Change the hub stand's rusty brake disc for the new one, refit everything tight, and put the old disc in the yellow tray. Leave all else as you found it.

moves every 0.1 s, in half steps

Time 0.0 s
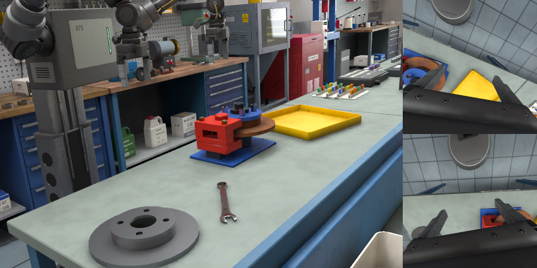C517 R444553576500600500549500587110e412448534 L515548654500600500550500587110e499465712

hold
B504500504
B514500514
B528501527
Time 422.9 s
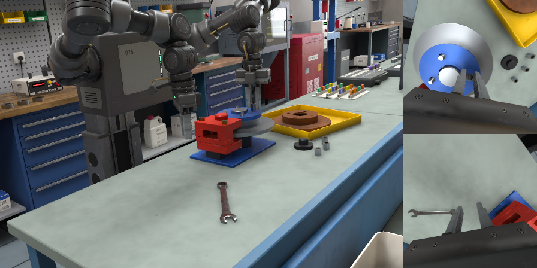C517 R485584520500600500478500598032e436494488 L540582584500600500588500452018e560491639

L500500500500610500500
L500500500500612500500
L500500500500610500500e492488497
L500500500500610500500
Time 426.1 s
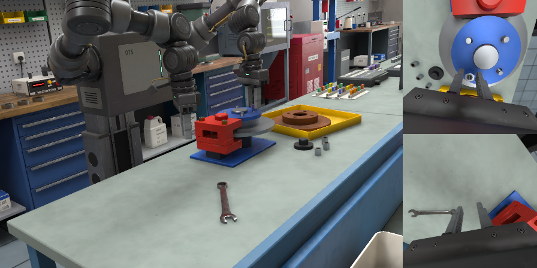C517 R485584519500600500478500598032e436494488 L540582584500600500434500575028e554483637

L500500500500388500500
L500500500500388500500
L500500500500390500500e506508502
L500500500500388500500
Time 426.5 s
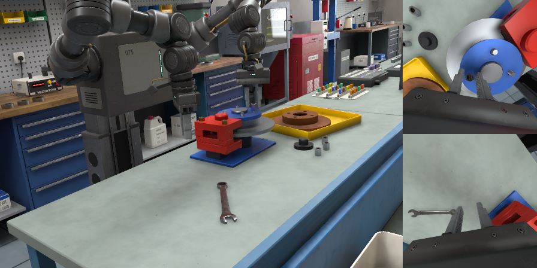C517 R485584520500600500478500598032e436494488 L540582584500600500400500502028e556485638

L500500500500390500500
L500500500500388500500e504508501
L500500500500390500500
L499500502500390500500
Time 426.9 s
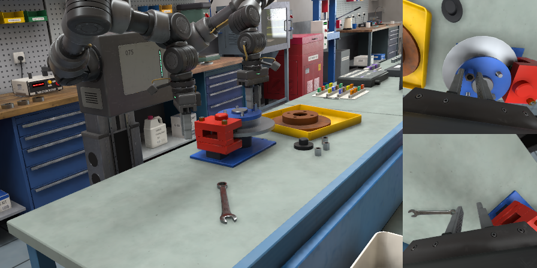C517 R485584520500600500478500598032e436494488 L540582584500600500432500427028e557487638

L499500502502390501500e504508498
L500500500502388501500
L500500500500388500500
L500500500500388500500e504508501
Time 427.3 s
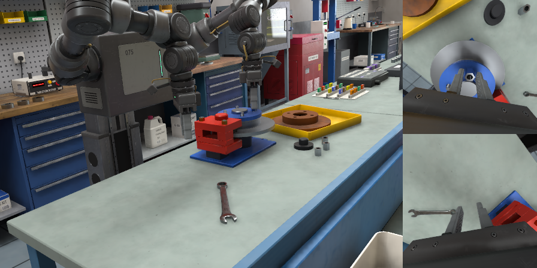C517 R485584519500600500478500598032e436494488 L540582584500600500508500400028e558489639

L500500500500388500500
L498498499500390500500
L499500502502388501500
L500500500502390501500e501506498
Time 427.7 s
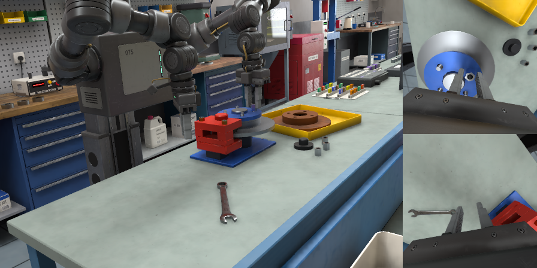C517 R485584520500600500478500598032e436494488 L540582584500600500579500439028e560491639

L500500500500390500500
L500500500500398500500
L499500502500414500500
L500500500500450500500
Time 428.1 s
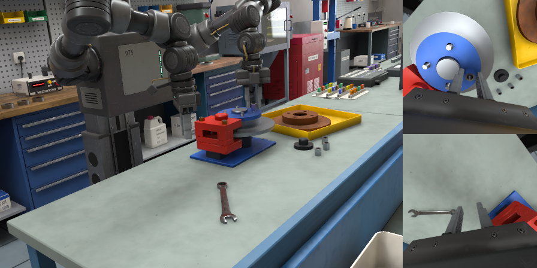C517 R485584520500600500478500598032e436494488 L540582584500600500600500509028e560493639

hold
L500500500500498500500
L499498502500500500482
hold
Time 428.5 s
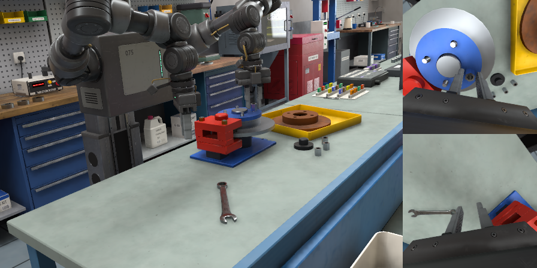C517 R485584519500600500478500598032e436494488 L540582584500600500599500517028e561493639

L500500500
hold
hold
hold
L500500500500536500500e494490498
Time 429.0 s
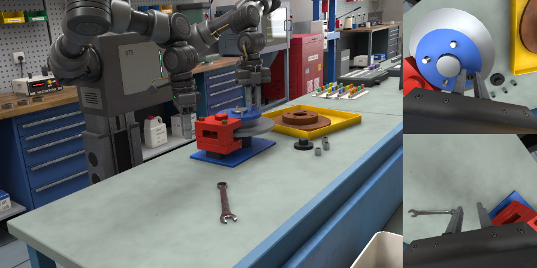C517 R485584520500600500478500598032e436494488 L540582584500600500599500516018e561493639

L500500500500574500500
L498500499500596500500
L498500499500604500500e496490499
L498500499500610500500
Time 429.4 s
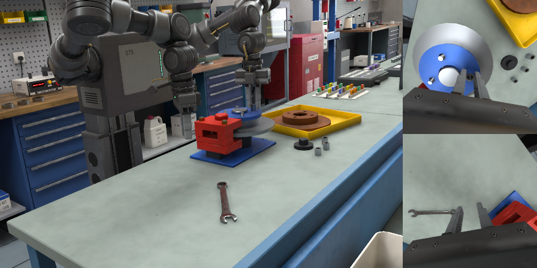C517 R485584520500600500478500598032e436494488 L540582584500600500588500453018e559491639

L498500499500612500500
L498500499500612500500e494490498
L498500499500612500500
L498500499500612500500
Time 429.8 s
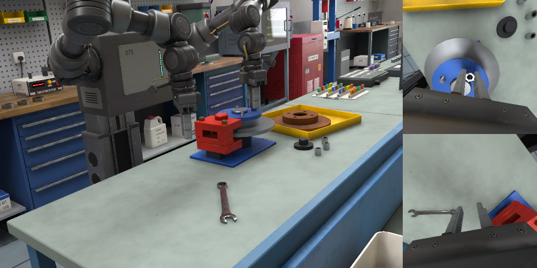C517 R485584520500600500478500598032e436494488 L540582584500600500524500403018e558489639

L497500500500612500500e492490497
L497500500500612500500
L497500500500610500500
L497500500500612500500e493488499
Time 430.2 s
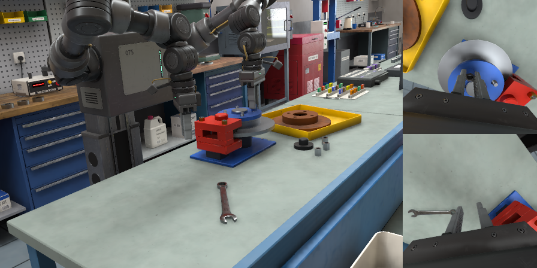C517 R485584519500600500478500598032e436494488 L540582584500600500444500417018e557487638

L499500502500612500500
L499500502500612500500
L499500502499610502500e494490501
L499500502499610502500
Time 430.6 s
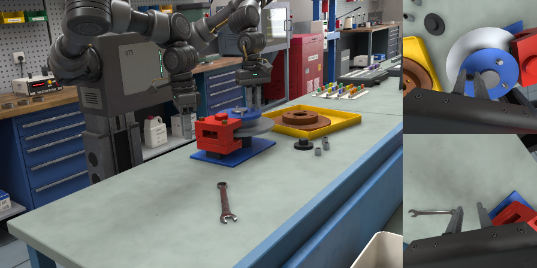C517 R485584519500600500478500598032e436494488 L540582584500600500401500485018e556485638

L499500502500612500500
L499500502500610500500e494490501
L500500503500610500500
L500500503500612500500e493488499
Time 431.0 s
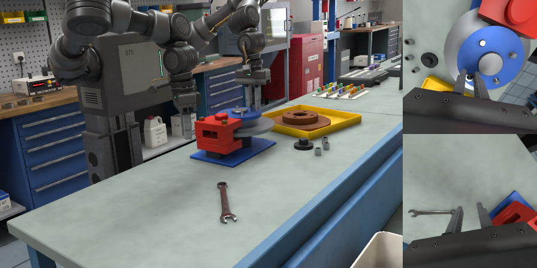C517 R485584519500600500478500598032e436494488 L540582584500600500422500563018e554483637

L500500503499612502500
L500500503499612502500
L502500501500612500500e491488498
L502500501500600500500
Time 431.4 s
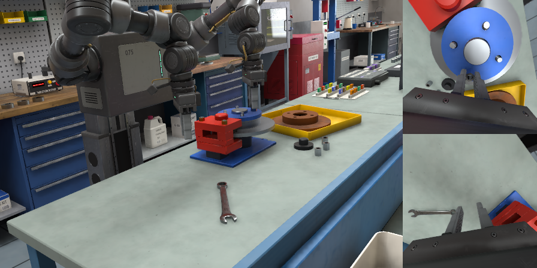C517 R485584519500600500478500598032e436494488 L540582584500600500495500600018e553481637

L500500500500584500510
L500500500500552500500
hold
hold
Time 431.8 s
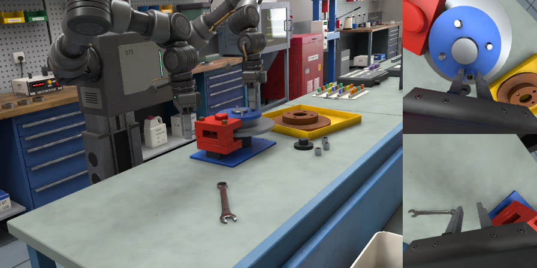C517 R485584520500600500478500598032e436494488 L540582584500600500535500594028e552480637

L500500500500494500500
L500500500500464500500
L500500500500430500500e502502501
L500500500500406500500
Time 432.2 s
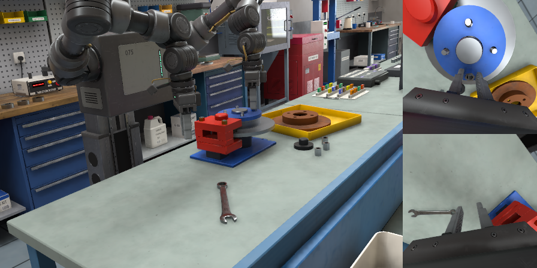C517 R485584520500600500478500598032e436494488 L540582584500600500509500600028e552480637

L500500500500394500500
L500500500500390500500
L500500500500388500500e506508502
L500500500500390500500
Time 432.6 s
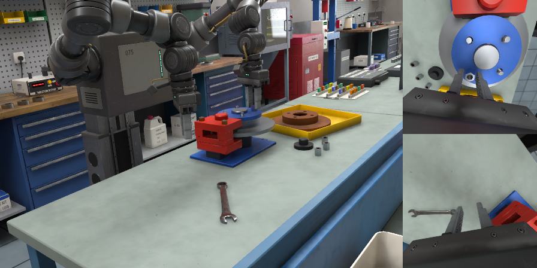C517 R485584520500600500478500598032e436494488 L540582584500600500434500575028e554483637

L498500499500390500500
L500500500500388500500e506508502
L500500500500390500500
L499500502500388500500
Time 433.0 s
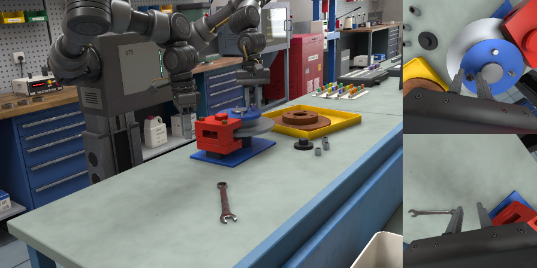C517 R485584519500600500478500598032e436494488 L540582584500600500400500502028e556485638

L499500502500390500500e504508501
L500500500500388500500
L500500500500386500500
L500500500502390501500
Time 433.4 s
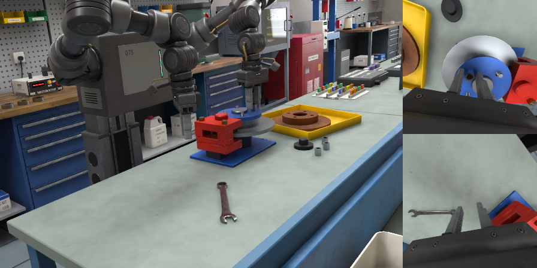C517 R485584519500600500478500598032e436494488 L540582584500600500432500427028e557487639

L500498500502390501500e503504500
L500500500500388500500
L500500500501388498500
L499500502500388500500e504508498
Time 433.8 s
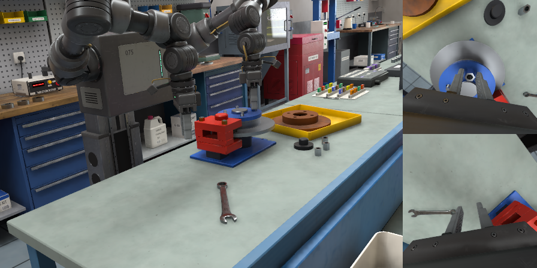C517 R485584520500600500478500598032e436494488 L540582584500600500508500400028e558489638

L500500500500388500500
L500500500500388500500
L500500500502390501500e503508500
L500500500500390500500
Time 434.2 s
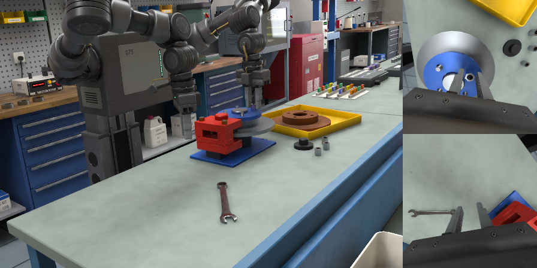C517 R485584520500600500478500598032e436494488 L540582584500600500579500439028e559491639

L498498499500392500500
L497500500500398500500
L499500502500414500500e503504500
L500500500500448500500
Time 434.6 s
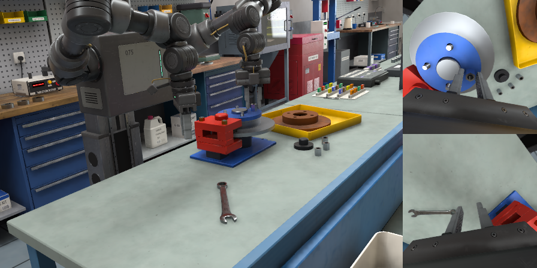C517 R485584519500600500478500598032e436494488 L540582584500600500600500508028e560493639

hold
hold
L500500500500500500482
hold
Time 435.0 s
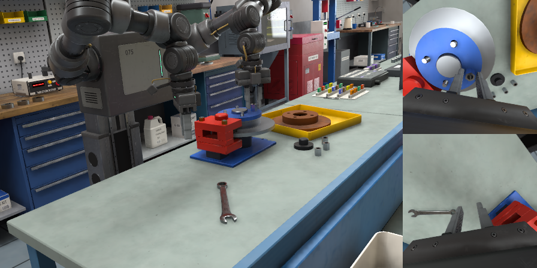C517 R485584519500600500478500598032e436494488 L540582584500600500599500517028e560493638

hold
hold
hold
hold
L499500502500500500492
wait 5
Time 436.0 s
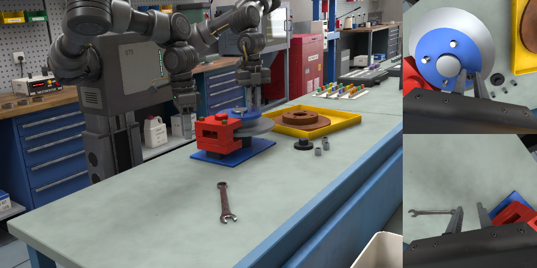C517 R485584519500600500478500598032e436494488 L540582584500600500599500517018e560493639

L499500502500536500500
L499500502500574500500
L499500502500596500500e494490501
L499500502500608500500
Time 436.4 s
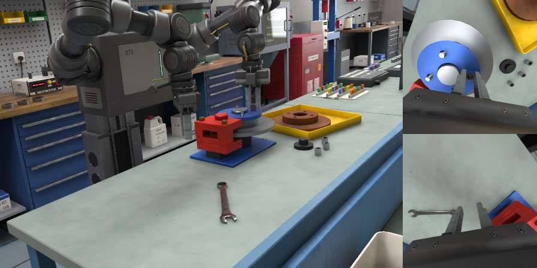C517 R485584519500600500478500598032e436494488 L540582584500600500593500462018e560492639

L499500502500612500500
L500500500500612500500e494490498
L500500500500612500500
L500500500500610500500
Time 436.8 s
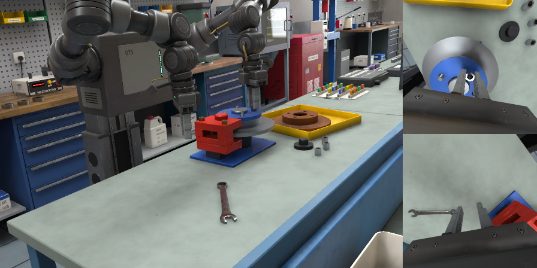C517 R485584520500600500478500598032e436494488 L540582584500600500534500406018e559490638

L500500500500612500500e493488499
L500500500500612500500
L500500500500612500500
L500500500500612500500e494490498
